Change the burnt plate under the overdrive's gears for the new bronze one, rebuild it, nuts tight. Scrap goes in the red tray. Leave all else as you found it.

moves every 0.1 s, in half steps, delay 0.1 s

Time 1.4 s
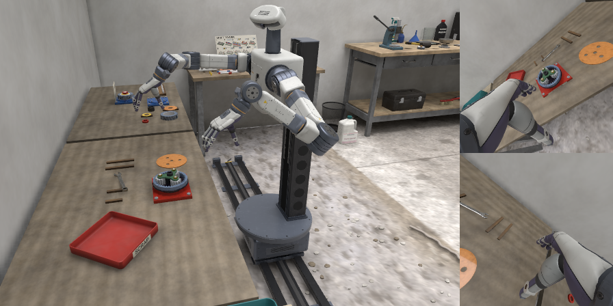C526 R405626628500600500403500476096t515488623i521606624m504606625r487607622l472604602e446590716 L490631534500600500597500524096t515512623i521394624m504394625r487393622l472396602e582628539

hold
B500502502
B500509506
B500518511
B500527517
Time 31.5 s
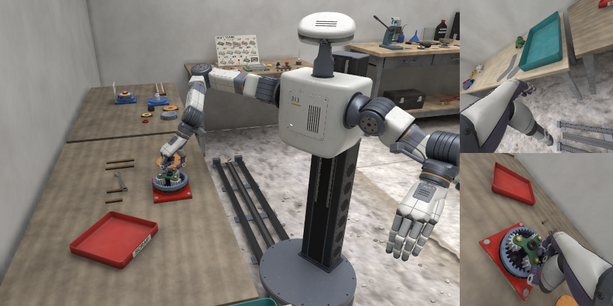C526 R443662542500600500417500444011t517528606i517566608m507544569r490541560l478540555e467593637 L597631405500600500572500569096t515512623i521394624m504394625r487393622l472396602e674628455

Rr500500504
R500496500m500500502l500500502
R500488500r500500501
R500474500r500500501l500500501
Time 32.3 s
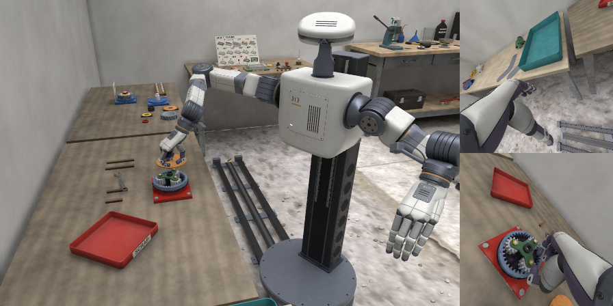C526 R443656542500600499417500444011t518528606i517566608m506543574r490540566l478538559e468592639 L597631405500600500572500569096t515512623i521394624m504394625r487393622l472396602e674628455

R500492500
hold
R500500500
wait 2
Rt500497504i499503506
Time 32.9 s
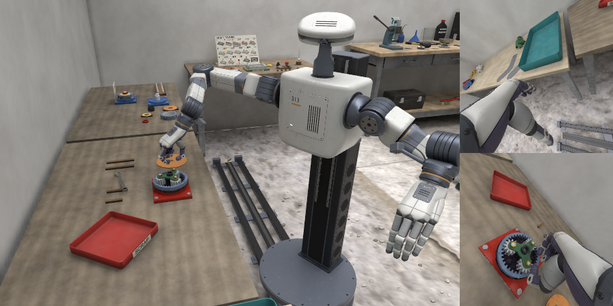C526 R443653542500600500417500444011t518528606i517566608m506543574r490540566l478539559e468592639 L597631405500600500572500569096t515512623i521394624m504394625r487393622l472396602e674628455

Rt500487514i497515515
Rt500475518i497530516
Rt499467512i499533508
Rt500474503
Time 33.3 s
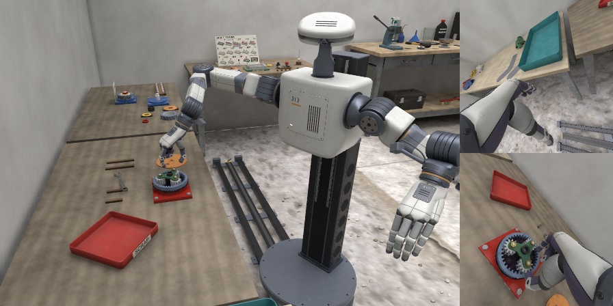C526 R443653542500600500417500444043t518509623i514591625m506544574r490540566l478539559e468592639 L597631405500600500572500569096t515512623i521394624m504394625r487393622l472396602e674628455

Rt498486498i501509498
Rt498493498
Rt498497499
hold
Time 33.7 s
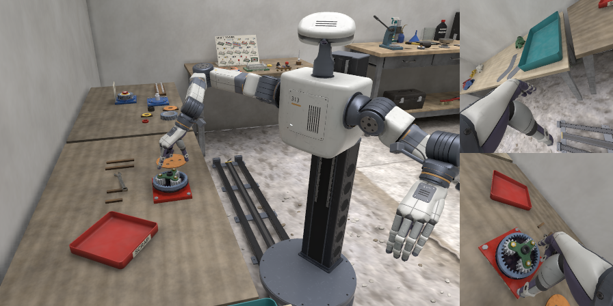C526 R443653542500600500417500444070t515488623i515603624m506544574r490540566l478539559e468592639 L597631405500600500572500569096t515512623i521394624m504394625r487393622l472396602e674628455

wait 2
R500500500500516500500t500516502i500489501
R500500500500536500500t500517502i500488501
R500500498500564500500t500515501i500488500
R500500498502584500500t500510500i500490500
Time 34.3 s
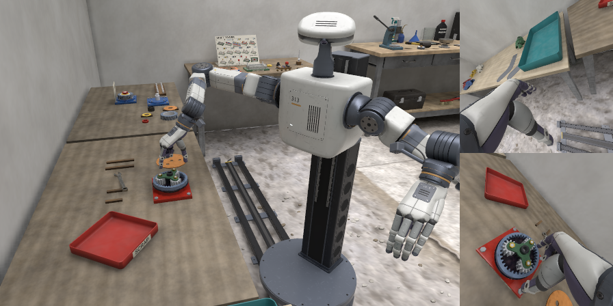C526 R443653542500600499411500454054t515500625i515594626m506544574r490540566l478539559e467591637 L597631405500600500572500569096t515512623i521394624m504394625r487393622l472396602e674628455

R500500498502596500500t500511500i500489500
R498500498502600500500t500512500i500488500
R498500500500608500500t500510500i500489500
R500500500500616500500t500509500i500488500
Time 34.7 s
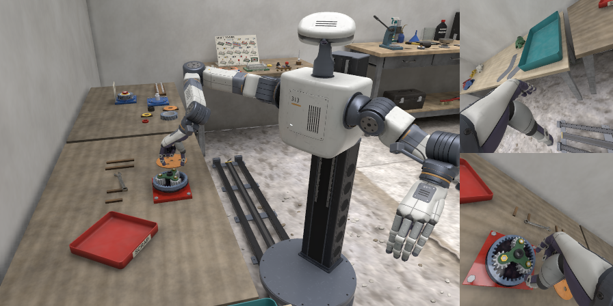C526 R443653542500600500401500513033t515514625i515580626m506544574r490540566l478539559e458587620 L597631404500600500572500569096t515512623i521394624m504394625r487393622l472396602e674628455

R502502498502618500500t500509500i500487500e477486399
R502502498502618498500t500510500i500493500e487468400
R500500498502618500500t500506500i500493500e495456420
R500498500502620500500t500505500e499470435
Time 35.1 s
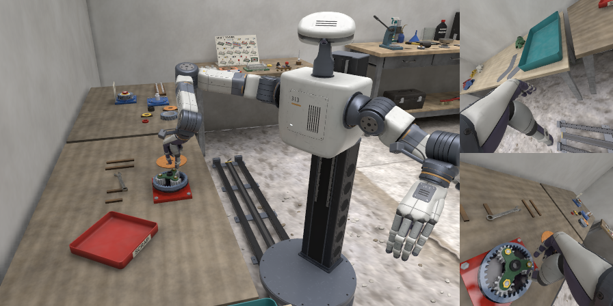C526 R443654542500600499439500580015t515525625i515566626m506543574r490540566l478539559e454584601 L597631404500600500572500569096t515512623i521394624m504394625r487393622l472396602e674628455

R500498500500618500500t500503499i500494499
R498500500500618500500i500499499
R498502500500616500500e497516493
R500500500500616498500
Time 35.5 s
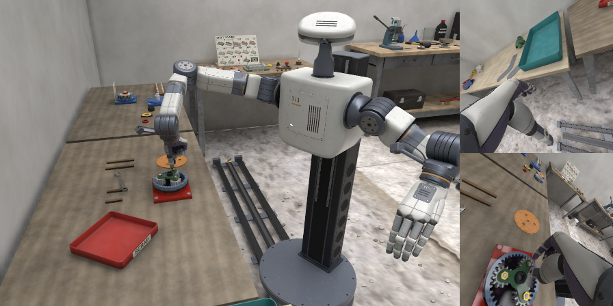C526 R443653542499600500516500599007t515530624i515561625m506543574r490540566l478539559e453582592 L597631404500600500572500569096t515512623i521394624m504394625r487393622l472396602e674628455

R502500500498618500500
R500500500498618500500
R500502502500618500500
R500502502500618500500
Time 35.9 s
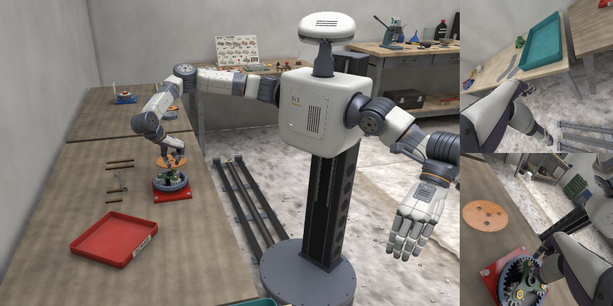C526 R443653542500600500582500557008t515530624i515562625m506544574r490540566l478539559e453585596 L597631404500600500572500569096t515512623i521394624m504394625r487393622l472396602e674628455

R500502500500618500500
R502500500498618500500
R502500500498618502500
R502500502498616502500
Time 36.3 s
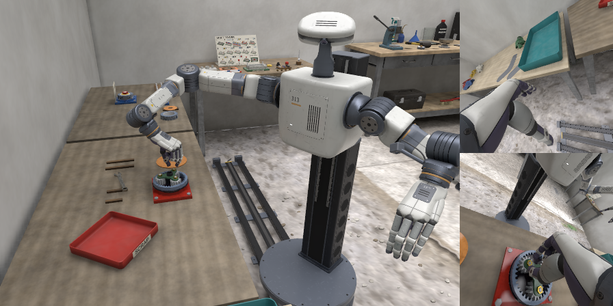C526 R443654542500600501598500479008t515530624i515562625m506544574r490540566l478539559e455588611 L597631404500600500572500569096t515512623i521394624m504394625r487393622l472396602e674628456

R500500500498616502500
R500502500500614500500
R502502500500610500500
R502502500498602502500
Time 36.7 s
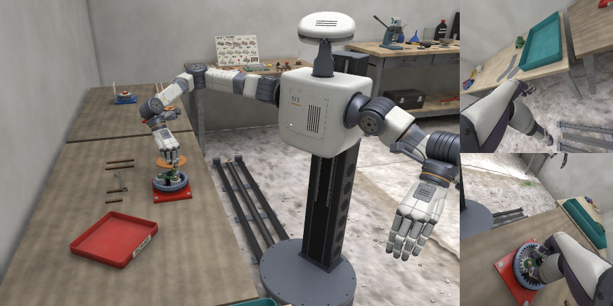C526 R443654542500600501554501416008t515530624i515562625m506544574r490540566l478539559e463591631 L597631405500600500572500569096t515512623i521394624m504394625r487393622l472396602e674628456

R502502498497592504500
R502502498498582502500
R502502498498554500500
hold
